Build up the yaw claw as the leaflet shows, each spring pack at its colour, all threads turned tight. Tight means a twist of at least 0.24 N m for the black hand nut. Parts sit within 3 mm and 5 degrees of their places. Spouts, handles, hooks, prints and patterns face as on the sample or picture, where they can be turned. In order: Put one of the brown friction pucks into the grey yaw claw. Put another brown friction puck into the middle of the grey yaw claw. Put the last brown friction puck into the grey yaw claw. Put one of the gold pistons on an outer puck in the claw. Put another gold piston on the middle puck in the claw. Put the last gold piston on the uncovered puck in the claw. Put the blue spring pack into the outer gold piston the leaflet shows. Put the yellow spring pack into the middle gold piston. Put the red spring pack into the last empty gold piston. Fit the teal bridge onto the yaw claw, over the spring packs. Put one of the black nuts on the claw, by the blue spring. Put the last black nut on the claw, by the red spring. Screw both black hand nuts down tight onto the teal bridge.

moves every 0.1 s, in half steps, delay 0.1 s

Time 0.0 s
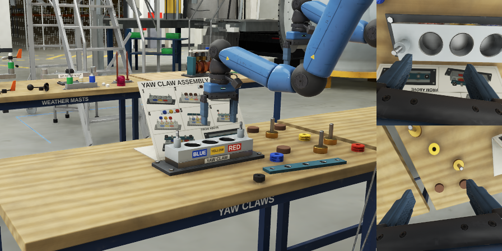C514 R601547711500600500408500460094e655512656 L523586636500600500408500460094e582543584

hold
R500494500 L500494500
R500484500e500484500 L500484500e500484500
R500474500e500474500 L500476500e500474500
R501478498e501478498 L501478498e501476498
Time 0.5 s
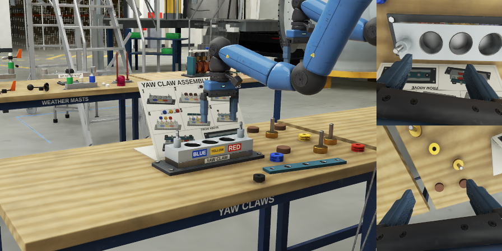C514 R601545711500600500408500460094e655511657 L522584636500600500408500460094e582541584

hold
hold
hold
hold
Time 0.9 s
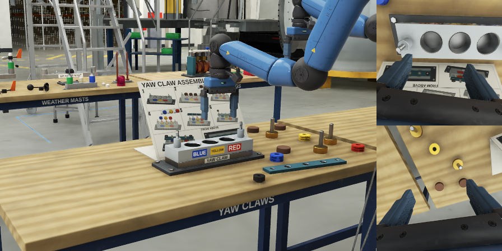C514 R601543710500600500408500460094e655508656 L523582636500600500408500460094e582538584

hold
R497512488500500500471
R492528473500502500500
R485546454500506500500
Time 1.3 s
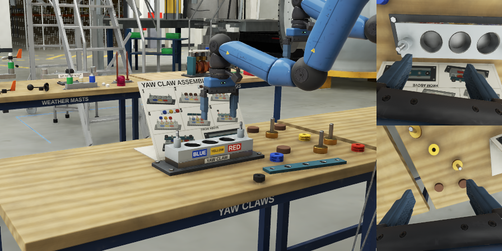C514 R601545709500600500408500460094e655509656 L523582636500600500408500460094e582538584

R481560439500508500500 L500500500
R478570431500510500500 L500500500
R476572430500512500500
R476572430500512500500
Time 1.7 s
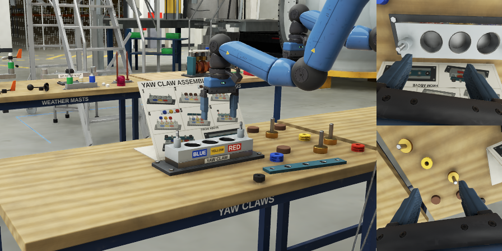C514 R596559696500600500406500467065e656517647 L523582636500600500408500460094e582538584

R478574431500512500500
R478574431499512502500
R476572430499512502500
R474570430500512500500
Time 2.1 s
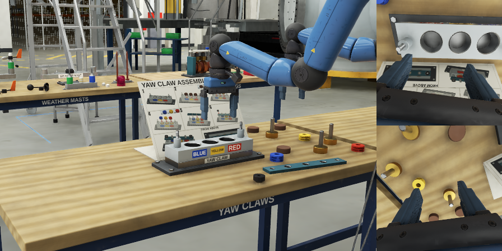C514 R591575680500600500403500476065e657523638 L523582636500600500408500460094e582538584

R472568429500512500500
R471568426500512500500
R472564429499510502500
R477556442499508502500
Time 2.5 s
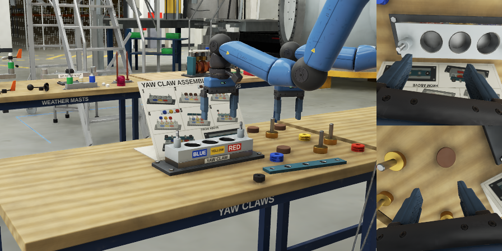C514 R584591664501600500401501485065e656525630 L523582636500600500408500460094e582538584

R483550458500508500500
R491538476
R496526489
R499512497
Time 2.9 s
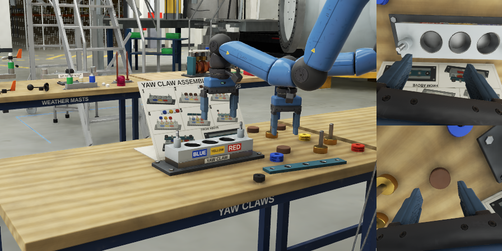C514 R581601656501600500401501489065e653524627 L523582636500600500408500460094e582538584

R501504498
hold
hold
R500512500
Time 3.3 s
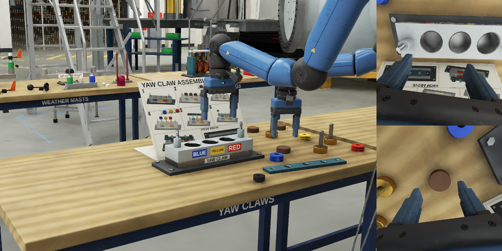C514 R581602656500600500401500489065e653524627 L523582636500600500408500460094e582538584

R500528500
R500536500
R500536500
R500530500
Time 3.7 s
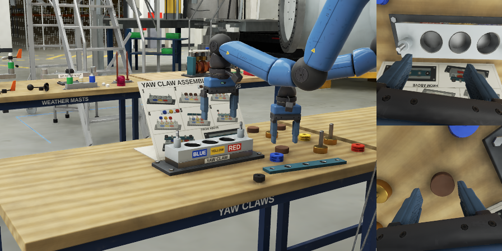C514 R581608656501600500401500489065e651522627 L523582636500600500408500460094e582538584

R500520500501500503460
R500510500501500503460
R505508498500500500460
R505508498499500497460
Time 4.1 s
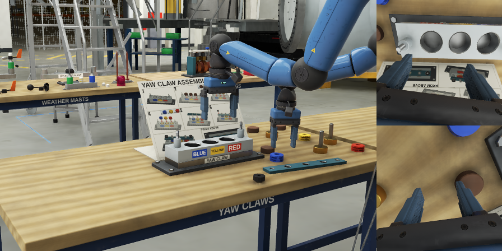C514 R581611656498600500401499489053e649521628 L523582636500600500408500460094e582538584

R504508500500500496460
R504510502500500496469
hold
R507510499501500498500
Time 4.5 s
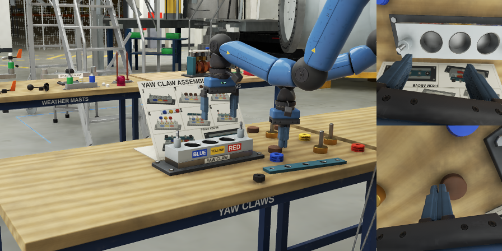C514 R580611656499600500401499489000e648519629 L523582636500600500408500460094e582538584

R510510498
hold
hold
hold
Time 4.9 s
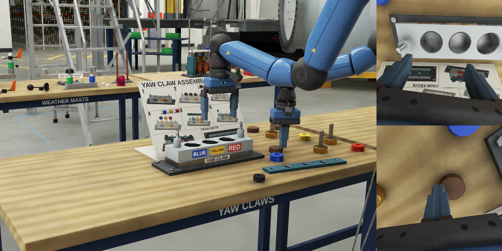C514 R580611656499600500401499489000e649520628 L523582636500600500408500460094e582538584

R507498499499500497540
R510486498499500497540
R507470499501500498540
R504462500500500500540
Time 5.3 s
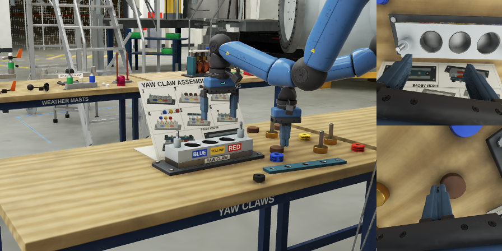C514 R582609656500600500401500489009e650522628 L522582636500600500408500460094e582538584

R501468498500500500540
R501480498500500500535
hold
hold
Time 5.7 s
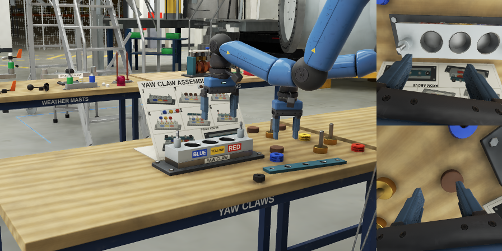C514 R582603656500600500401500489065e654525626 L523582636500600500408500460094e582538584

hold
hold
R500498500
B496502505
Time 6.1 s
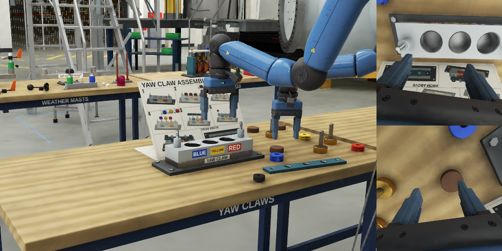C514 R582604656500600500401500489066e654525626 L523582636500600500408500460094e582538584

B489506513
B480510522
B473514530
B466517538
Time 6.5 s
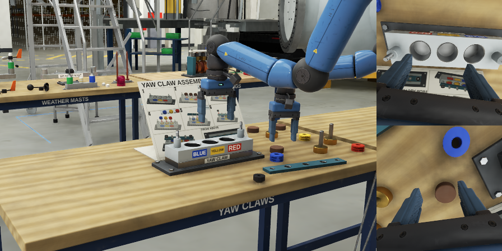C514 R577604646500600499401500484066e651525621 L519582624500600499410500456094e581538576

B461520544
B457521548
B455522551
B454521552
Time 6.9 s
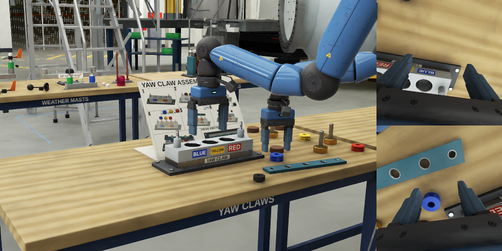C514 R566604612500600500405500470066e643525600 L511582581500600500418500443094e579538546

B455521551
B457521549
B461520545
B465517540
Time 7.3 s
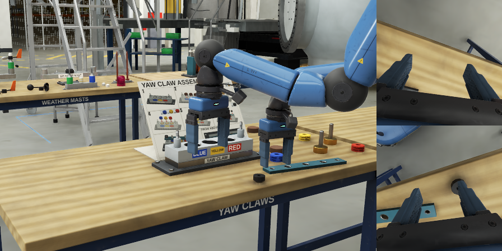C514 R560603574500600500410500456066e638525574 L511582535500600500427500431094e583538511

B471514534
B478511526
B486507516
B494503507
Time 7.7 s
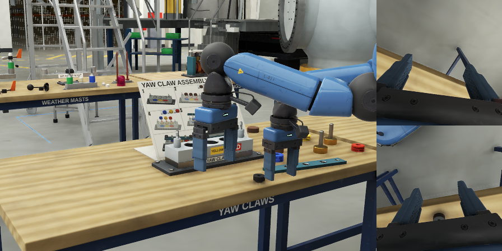C514 R559603550500600500415500448066e636525556 L514582507500600501434500425094e589538487

B501499504
B506496507
B511494513
B515491518
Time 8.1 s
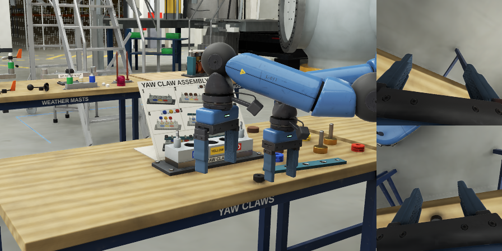C514 R558603550500600500416500446066e636525555 L514582505500600500436500423094e590538485

B519488524
B522485529
B526483533
B529481536
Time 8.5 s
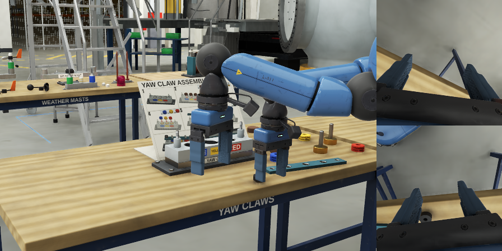C514 R552603550500600500421500439066e629525561 L511582503500600500442500419094e588538488

B532480539
B534479542
B535479544
B535478545
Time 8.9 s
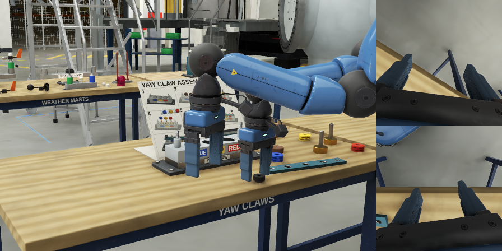C514 R541603551500600500429500430066e618525571 L507582499500600500453500412094e586538494

B535478544
B535478543
B534479542
B531480539
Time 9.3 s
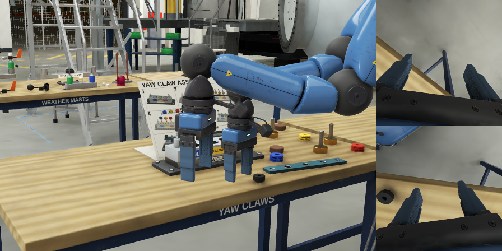C514 R530603550500600500439500421066e603525580 L503582494500600500465500406094e582538499

B529482536
B526484533
B522486529
B518488523
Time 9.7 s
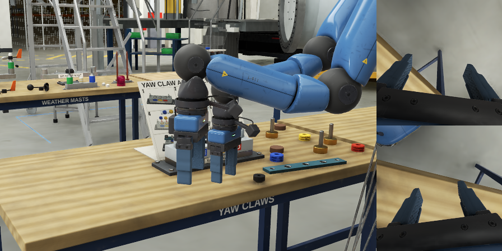C514 R521604548500600500448500415066e590525586 L500582489500600500475500403094e578538504

B514490518
B510493513
B505496507
hold
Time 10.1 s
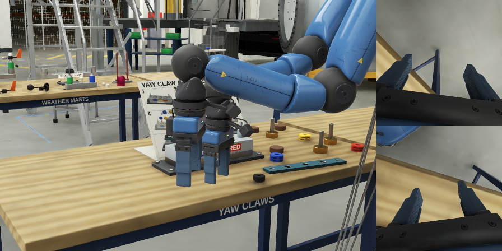C514 R517604547500600500452500412066e583525589 L499582487500600500480500402094e576538506

hold
R511498516
R523496538
R535496565
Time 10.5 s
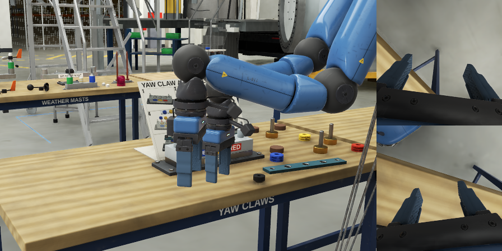C514 R519603549500600500452500412066e584526590 L500582487500600500480500402094e576538506

R542496584
R551496594
R554496596
R554498596
